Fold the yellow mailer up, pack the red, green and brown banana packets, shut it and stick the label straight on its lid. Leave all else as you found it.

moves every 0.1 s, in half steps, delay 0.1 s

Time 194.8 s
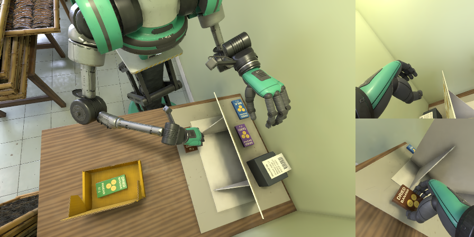C565 R534674302500600500596500529051t515514624i521580625m504581625r487580621l472578609e435645318 L571596294529571436471571565042t514481624i521425625m504425625r488424622l473422609e576642393

R500430500
R500456500
R500482500
hold
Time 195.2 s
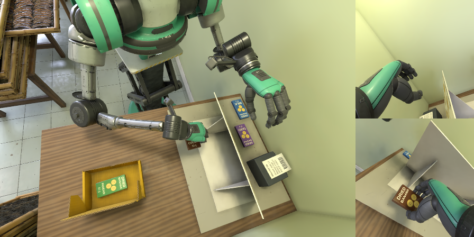C565 R534660302500600500596500529051t515514624i521580625m504581625r487580621l472577609e437641314 L571596294529571436471571565042t514481624i521425625m504425625r488424622l473422609e576642393

hold
R462502481500506500500 L494496498494500498500t501503500i500497500m500497500r500497500l500497500
R425502460500512500500 L489494496491498495500t501509500i500492500m500492500r500491500l500491500
R407504449500514500500e419492515 L482492496489498494500t500514500i500486500m500487500r500486500l500487499
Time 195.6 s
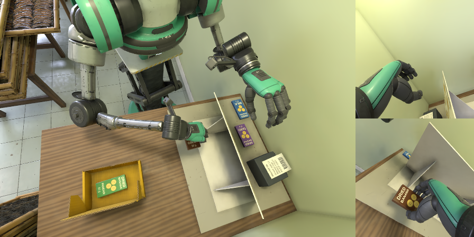C565 R532660300500600500596500528051t515514624i521580625m504581625r487580621l472577609e435641314 L571596294530570435472572564043t515482624i521424625m504424625r488424622l473422609e576642394

R409502450500514500500 L482494496489498496500t500517500i500483500m500483500r500484500l500485497
R410502454502516501500 L487494495489498496500t500518500i500484500m500482500r500483500l499486495
R409502458502518501500 L489494496489500494500t500518499i500484499m500482500r500484500l499487494
R406504466500520500500 L487494495489500494500i500489499r500490500
